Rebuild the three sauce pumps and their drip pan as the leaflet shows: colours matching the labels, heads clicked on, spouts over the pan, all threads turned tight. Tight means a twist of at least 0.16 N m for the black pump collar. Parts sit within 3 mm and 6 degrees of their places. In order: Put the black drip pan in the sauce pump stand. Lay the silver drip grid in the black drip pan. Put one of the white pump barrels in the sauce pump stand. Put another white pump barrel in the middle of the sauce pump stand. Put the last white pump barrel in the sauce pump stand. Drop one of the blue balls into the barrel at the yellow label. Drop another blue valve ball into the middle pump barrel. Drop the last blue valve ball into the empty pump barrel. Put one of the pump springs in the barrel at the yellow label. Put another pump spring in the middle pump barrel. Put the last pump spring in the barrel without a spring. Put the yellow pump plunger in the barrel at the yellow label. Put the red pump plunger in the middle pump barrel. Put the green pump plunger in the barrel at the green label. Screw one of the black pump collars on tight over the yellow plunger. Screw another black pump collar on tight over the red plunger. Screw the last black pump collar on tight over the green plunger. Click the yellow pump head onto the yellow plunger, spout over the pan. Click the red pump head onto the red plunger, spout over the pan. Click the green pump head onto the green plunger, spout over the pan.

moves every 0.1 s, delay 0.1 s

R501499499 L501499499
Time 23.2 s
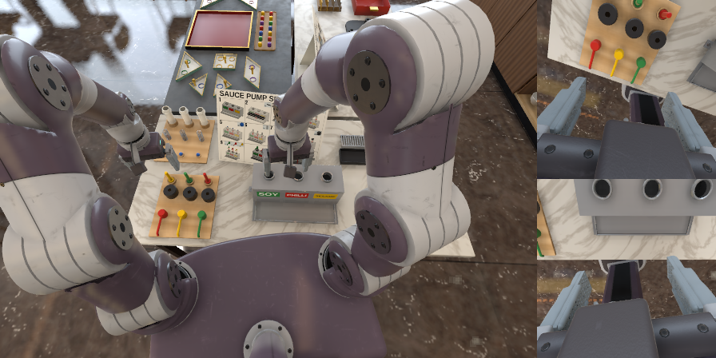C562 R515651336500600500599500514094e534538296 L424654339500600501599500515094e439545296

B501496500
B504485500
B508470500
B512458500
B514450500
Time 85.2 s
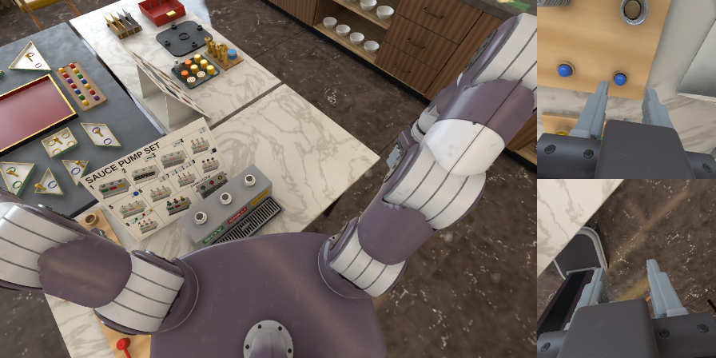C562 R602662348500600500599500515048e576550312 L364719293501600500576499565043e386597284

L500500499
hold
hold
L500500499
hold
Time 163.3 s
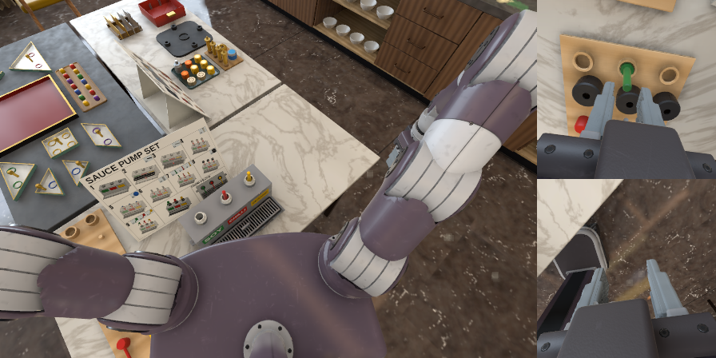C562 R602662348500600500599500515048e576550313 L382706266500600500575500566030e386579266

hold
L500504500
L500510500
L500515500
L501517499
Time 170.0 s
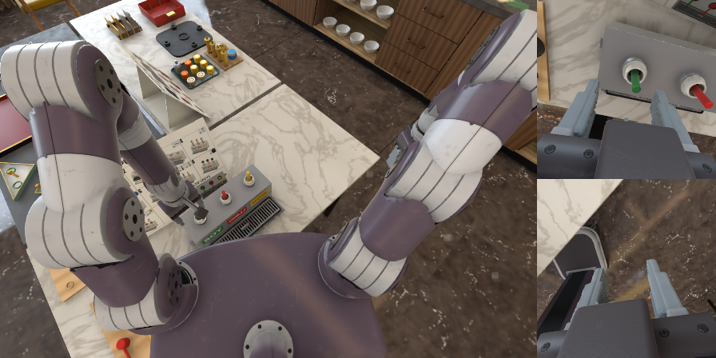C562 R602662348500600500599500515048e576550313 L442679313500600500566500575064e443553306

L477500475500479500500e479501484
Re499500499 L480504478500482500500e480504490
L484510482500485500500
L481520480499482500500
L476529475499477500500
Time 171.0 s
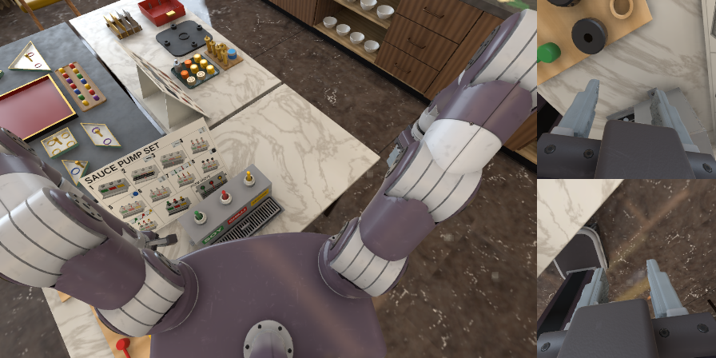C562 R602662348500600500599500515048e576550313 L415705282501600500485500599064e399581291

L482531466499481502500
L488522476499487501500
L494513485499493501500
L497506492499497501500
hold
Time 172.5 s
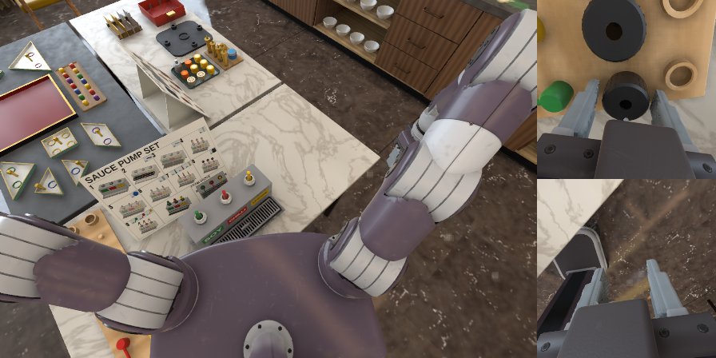C562 R602662348500600500599500515048e576550313 L409726269500600499464501593064e387603276

hold
hold
L500499499501500500480
hold
L500500500
L500500500
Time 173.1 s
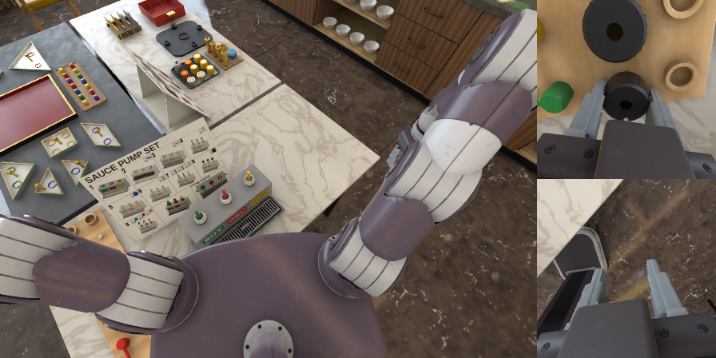C562 R602662348500600500599500515048e576550313 L409726269500600500464500593050e387603275

L500499500
L500492500
L502483503
L509475512500498500500
L516468522500497500500
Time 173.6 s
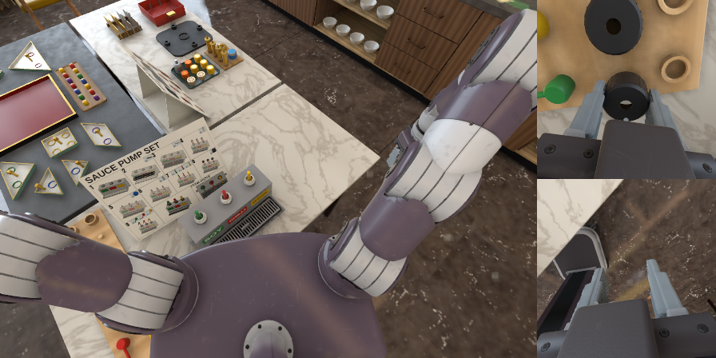C562 R602662349500600500599500515048e576550313 L411719272500600500463500593050e389596280

L524461531500497500500
L529456537500496500500
L531455539500495499500
L532455539501495499500
L532455537501496499500
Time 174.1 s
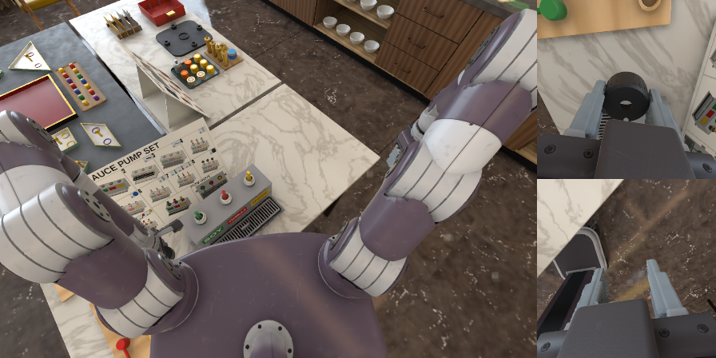C562 R602662348500600500599500515048e576550312 L424698290498600499456500590050e411576301

L533457535500496499500
L534463536500495499500
L533471536500495499500
L531484533500495499500
L528494531500495499500
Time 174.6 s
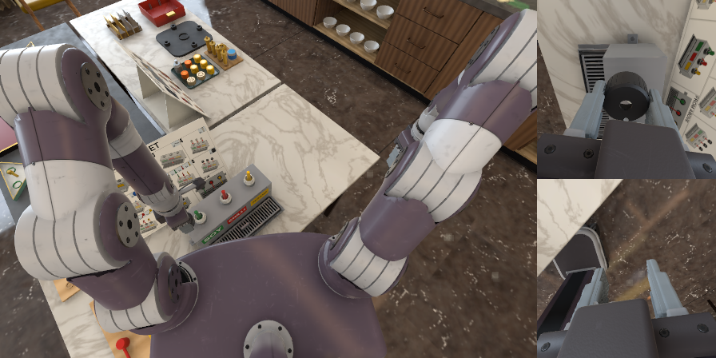C562 R602662348500600500599500515048e575550313 L444678312498600499448500585050e446552307

L525497529501496499500
L516497519
L506497507
L501497501
L502499501500499499500
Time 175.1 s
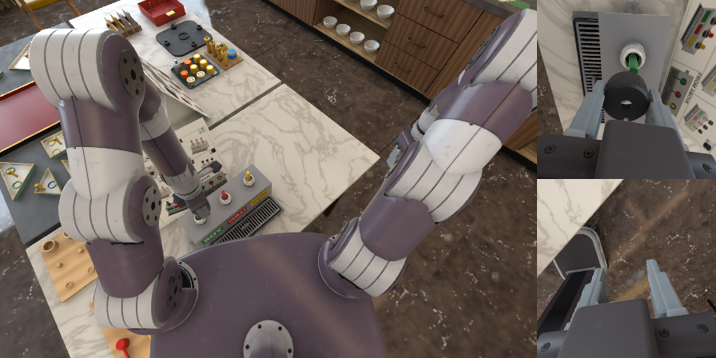C562 R602662348500600500599500515048e575549312 L452678319500600500445499583050e452551310

L507500506
L511500510500498500500
L512499512
Re501499501 L513498513500498501500e512501501
L513497514500498501500e511502496
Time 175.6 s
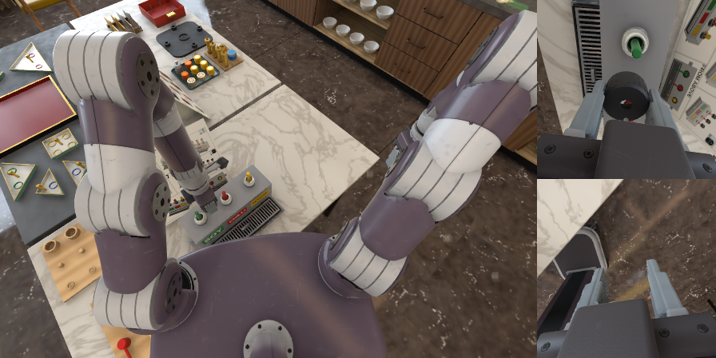C562 R602663348500600500599500515048e576550313 L458680324500600500442500582050e457554313

L512496513500498501500e510502495
L512498512500498500500e509501500
L520501519500496500500e514506504
L535500534500494500500e522510506
L543500542501494500500
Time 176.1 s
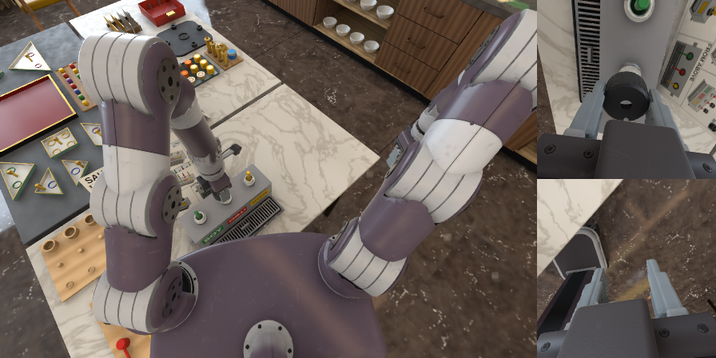C562 R602662348500600500599500515048e576550313 L470678337499600499437500577050e466555314

L542500541501494499500
L533499532501495499500
L521499520501497499500
L510499511
L503500504
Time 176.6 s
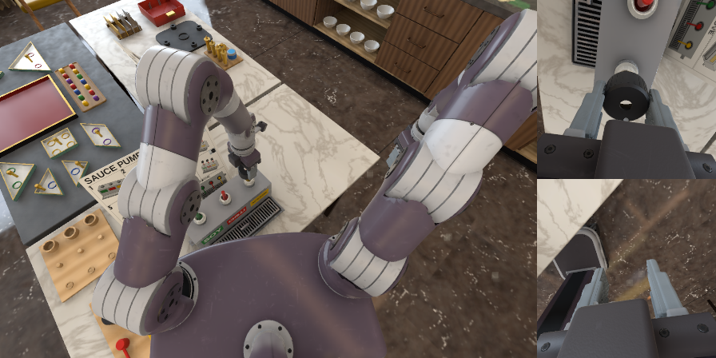C562 R601662348500600500599500515048e575550312 L485678352499600500431500573050e473562316

hold
hold
hold
L499507498
L499516498
L499521499
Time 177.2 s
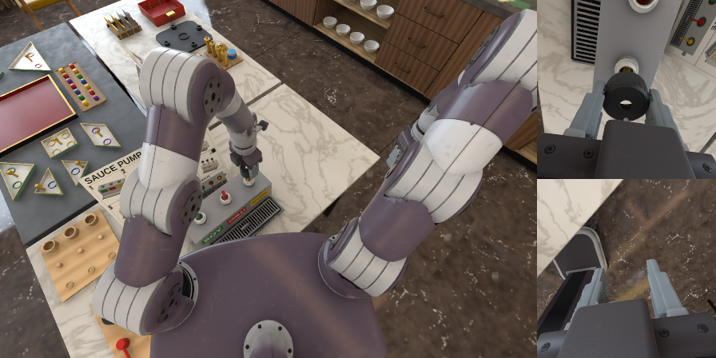C562 R601662348500600500599500515048e575550313 L485680352499600500431500573050e474565319

L499523499
L499524498
L499521498
L499515498
L499510499
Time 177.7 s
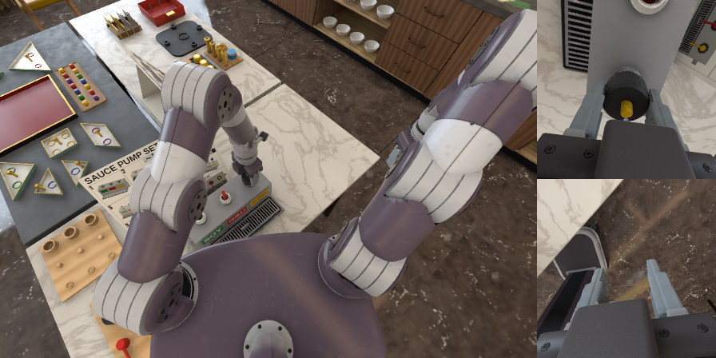C562 R601662348500600500599500515048e575550312 L485692352499600500431500573050e476573323

L500505499
hold
hold
L499502499500515499500
L499502498500532499500
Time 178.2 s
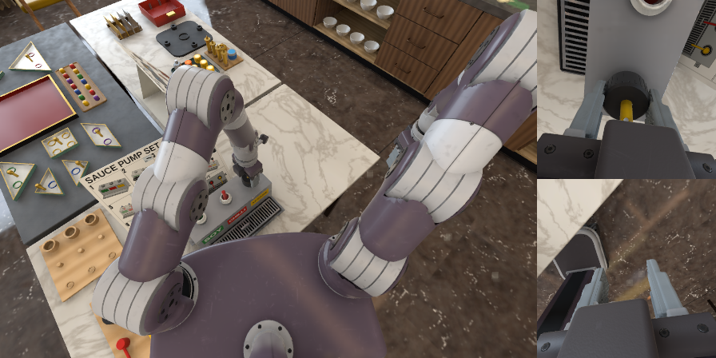C562 R602662348500600500599500515048e576550313 L486694353499600500431499573049e477575324

L499502498500545500500
L499502499499553500500
L499502499499556500500
L499501499500556499500
L499501499500556499500
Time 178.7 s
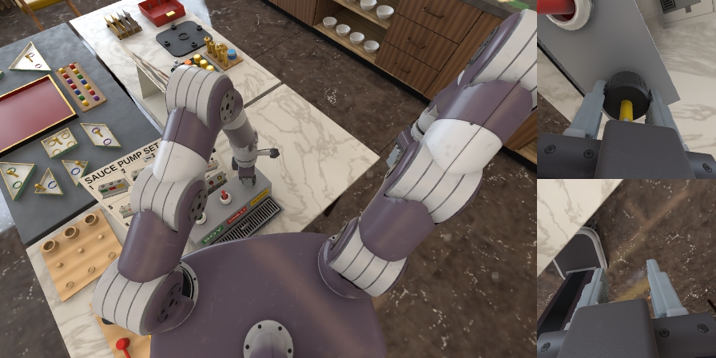C562 R601662348500600500599500515048e575550313 L485694353500600500520500598049e476574324

L499501499500557500500
L499501499500557500500
L499501500500557500500
L499501500500556500500
L499501500500556500500
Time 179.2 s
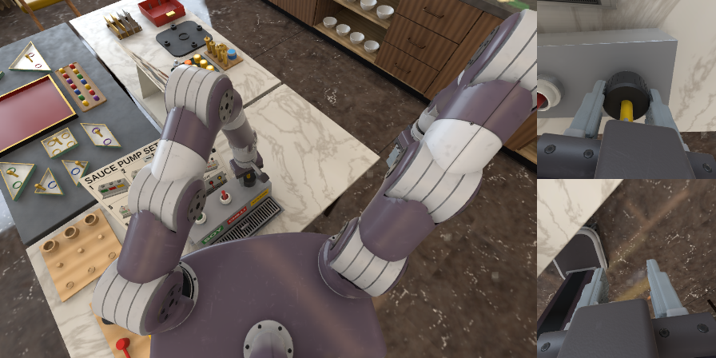C562 R601662348500600500599500515048e575550313 L485695352500600500592500538049e476574324

L500501500500557500500
L500501500500557500500
L500501500500557500500
L500501500500557500500
L500501499500557499500
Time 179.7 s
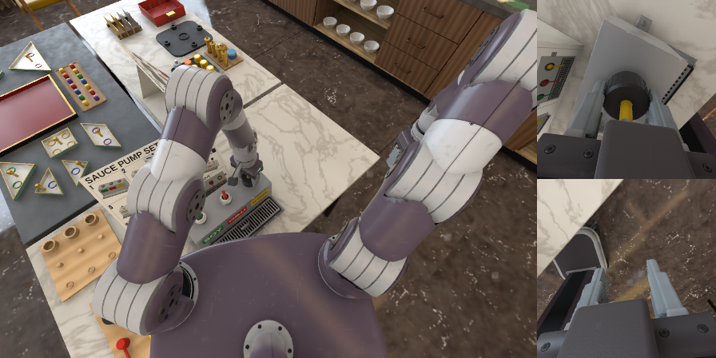C562 R602662348500600500599500515048e576550313 L485695352500600500570500428049e476575324

L500501499500557499500
L500501499499557500500
L500501499499556500500
L500501499500557500500
L500501499500557499500
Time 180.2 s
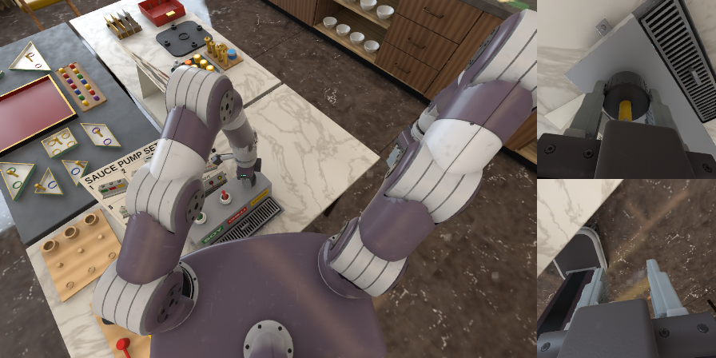C562 R602662348500600500599500515048e576550313 L485695353500600500469500405050e476575324

L500501499499557499500
L500501498500557500500
L500501498500556500500
L500501498499552500500
L500501498499533500500
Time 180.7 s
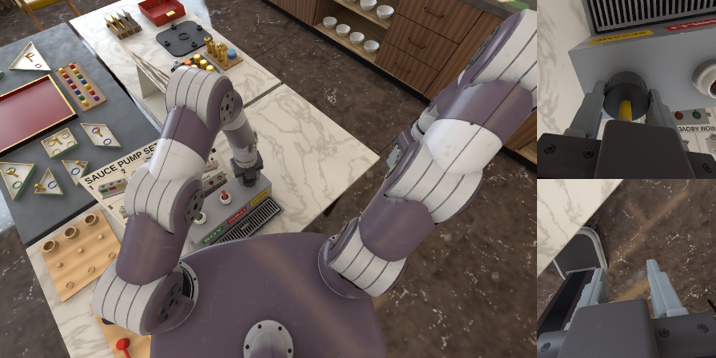C562 R602662348500600500599500515048e576550313 L485695353500600500404500472050e476575324

L500501498500512500500
hold
hold
L500500498500484500510
L500499498500467500500
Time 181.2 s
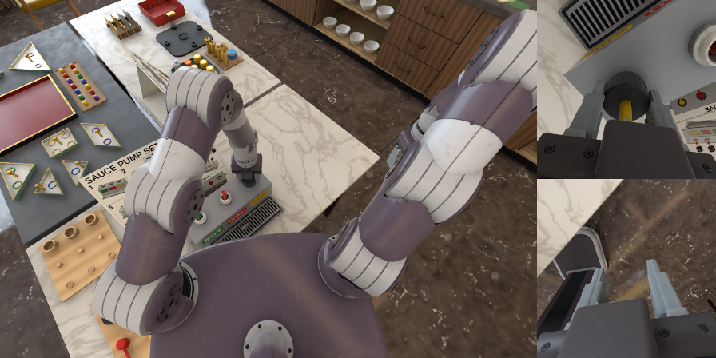C562 R602662348500600500599500515048e576550313 L485695353500600500400500501050e476575324

L499499499500455500500
L499499499500446500500
L499499499501443500500
L499499499501443500500
L499499499500443500500
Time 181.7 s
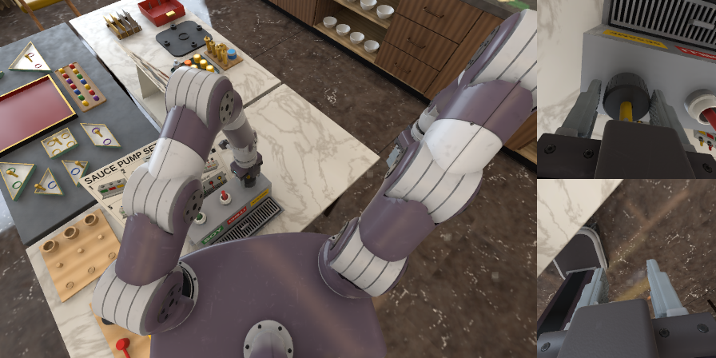C562 R601662348500600500599500515048e575550312 L485695352500600500445500417060e476575324

L499499499500443500500
L499499499500443500500
L500499499500443500500
L500499499500442501500
L499499498500442501500
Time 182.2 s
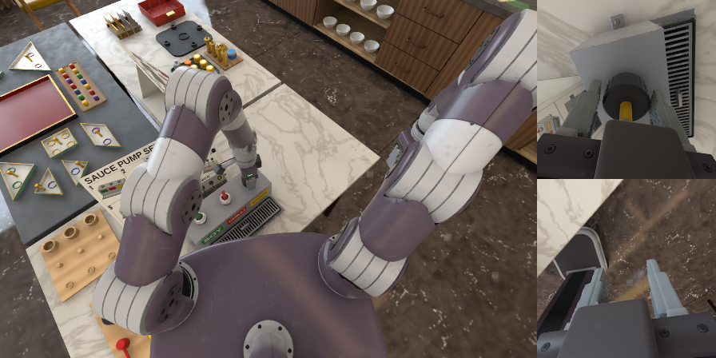C562 R601662348500600500599500515048e575550312 L485695352500600500550500413060e476575324

L499499498500443500500
L499500499500443500500
L499499499501443500500
L499499499501443500500
L499499499500443500500
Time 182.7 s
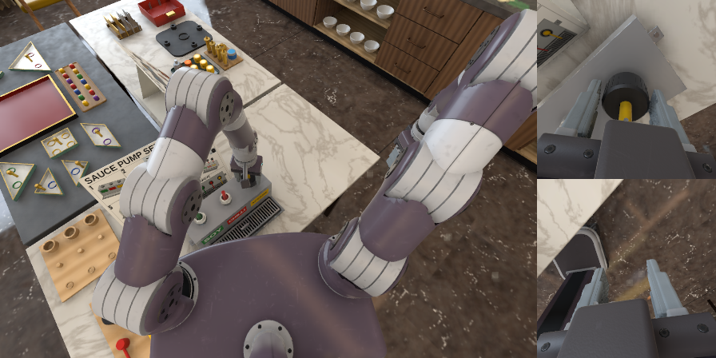C562 R601662348500600500599500515048e575550312 L485695352500600500600500495060e476575324

L499499499500443500500
L499499499501443500500
L500499499501442500500
L500500499500443500500
L499500498500443500500
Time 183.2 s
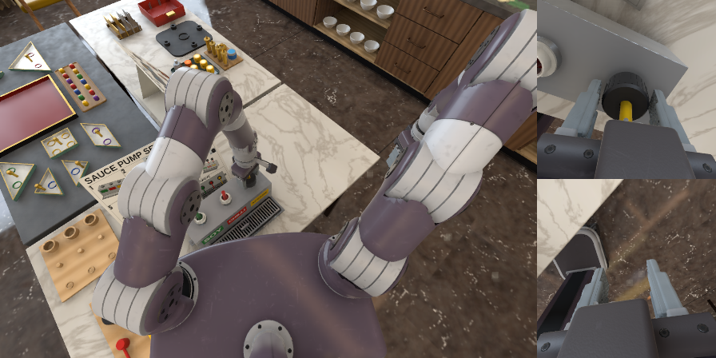C562 R601662348500600500599500515048e575550312 L485695352500600500548500588060e476575323

L499499499501442500500
L499499499501443500500
L499499499500443500500
L499499499500447500500
L500499499501468501500
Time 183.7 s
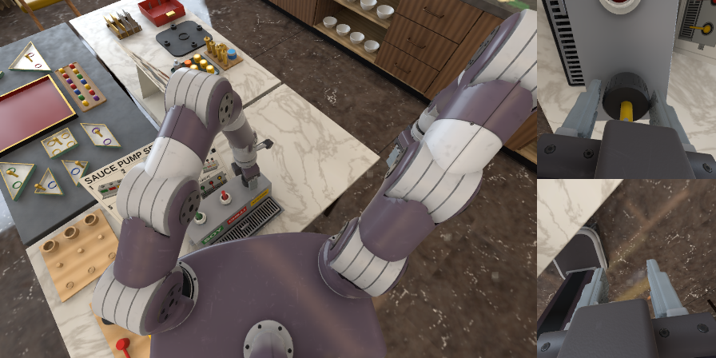C562 R601662348500600500599500515048e575550312 L485695352500600500435500576060e475575323

L500499499501489501500
hold
hold
L499500499500516499485
L499500499499534499500
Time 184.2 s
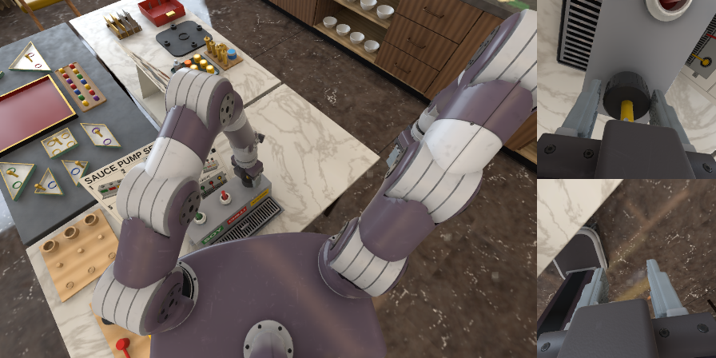C562 R601662348500600500599500515048e575550312 L485695352499600500422499562060e476575323

L499499498499546500500
L499499498500554500500
L499499499500557500500
L499499499499557500500
L499499499499557500500
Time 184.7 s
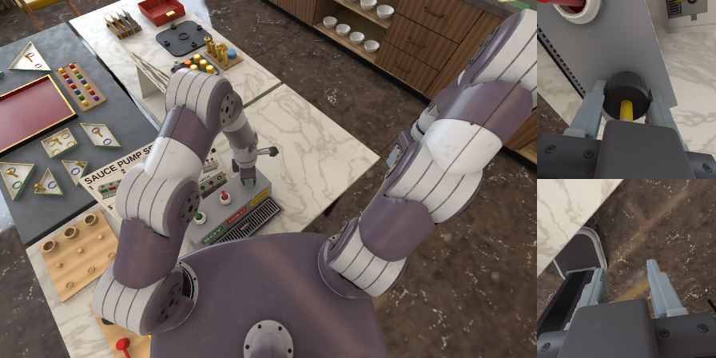C562 R601662348500600500599500515048e575550312 L485695352500600500510500600050e476575323

L499499499499558500500
L499499499499558500500
L499499500499557500500
L499499500499557500500
L499499500500558500500
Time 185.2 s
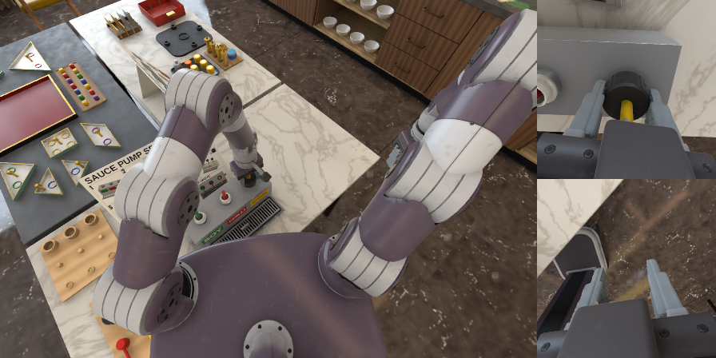C562 R602662348500600500599500515048e575550313 L485695352500600500593500536050e475576323

L499499500500558500500
L500499500500557500500
L500499500500557500500
L500499500500557500500
L500499500500557500500
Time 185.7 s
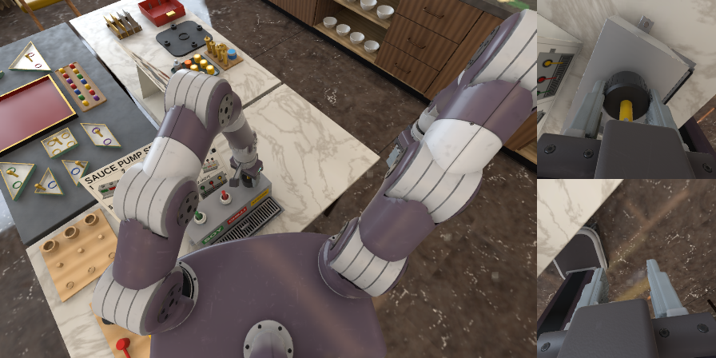C562 R602662348500600500599500515048e576550313 L485695352500600500573500432050e476576323

L500499500500558500500
L501499499499558500500
L501499499499557500500
L501499499499557500500
L501499499499557500500
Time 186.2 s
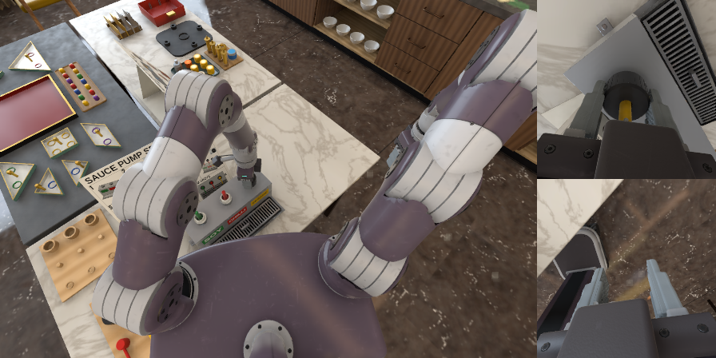C562 R602662348500600500599500515048e576550312 L485696352500600500472500404050e476576323

L501499498499558500500
L500499498499558500500
L500499498499557500500
L500499498499553500500
L500499498499533500500
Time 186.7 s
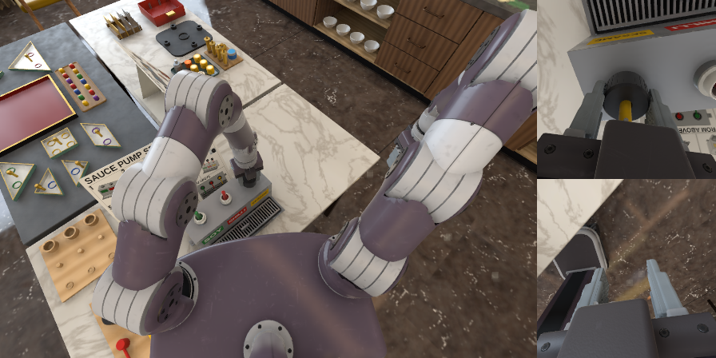C562 R602662348500600500599500515048e576550312 L485696352500600501402500482050e476576323

hold
hold
hold
L500499498499484500510
L500499498500467500500
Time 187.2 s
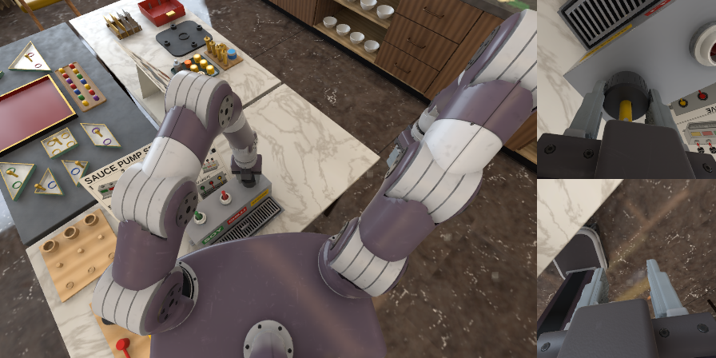C562 R602662348500600500599500515048e576550312 L485696352500600500400500498050e476576323

L500499498500454500500
L500499498500445500500
L500499498500441500500
L500499498500441500500
Re500501501 L499499499500442500500e501499504
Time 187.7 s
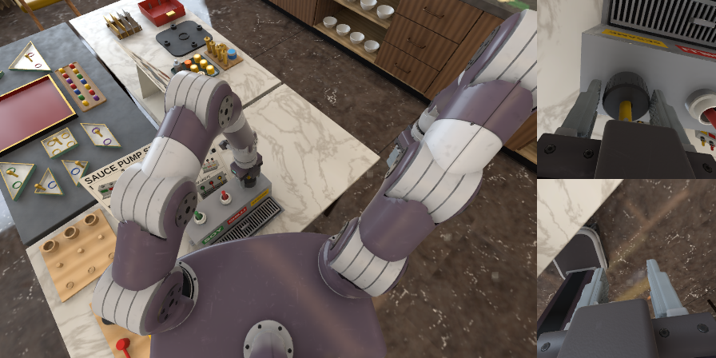C562 R602662348500600500599500515048e575550312 L485696352500600500445500417060e475576323

L499499499500443500500
L499500499500443500500
L499500499500443500500
L499499498500443500500
L499499498500442500500
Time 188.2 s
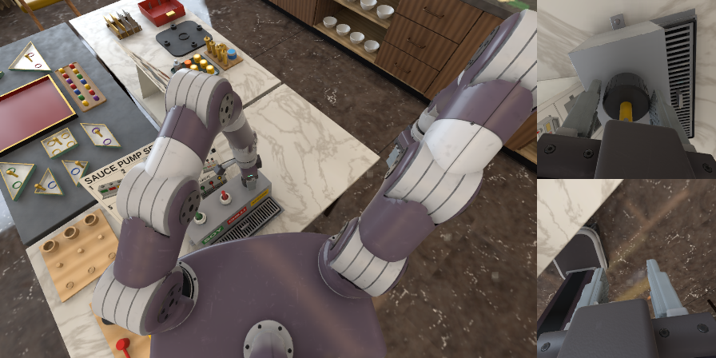C562 R601662348500600500599500515048e575550312 L485696352500600500540500408060e476576323

L500499499500442500500
L500499499500443500500
L499499499500443500500
L499499499500443500500
L499499499500443500500
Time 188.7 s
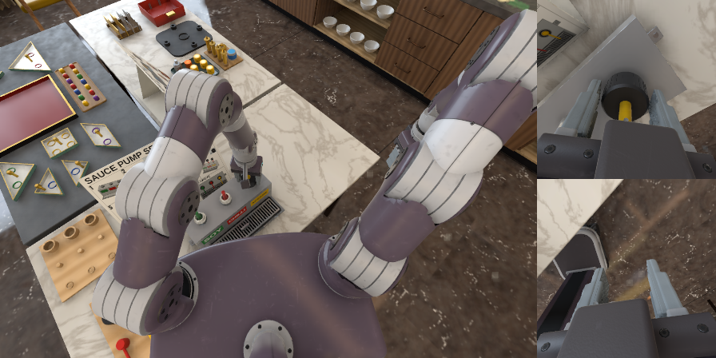C562 R601662348500600500599500515048e575550312 L485696352500600500600500507060e475576323

L499500499501443501500
L499500499501443501500
L500499499501442500500
L499499499500442500500
L499499499500443500500
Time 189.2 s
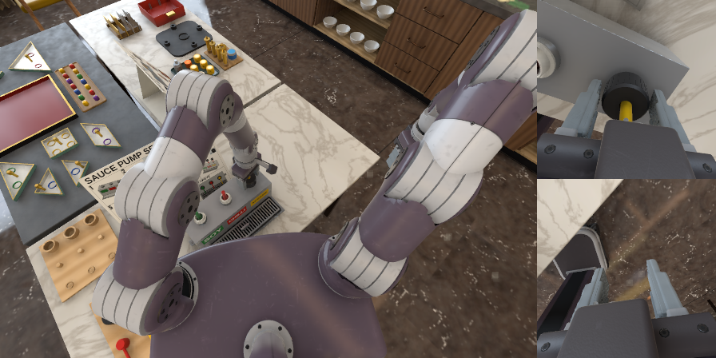C562 R601662348500600500599500515048e575550312 L485696352499600500548500588060e476576323

L499499499501443500500
L499499499501442500500
L500499499501442500500
L500499499501447500500
L499499499500468500500
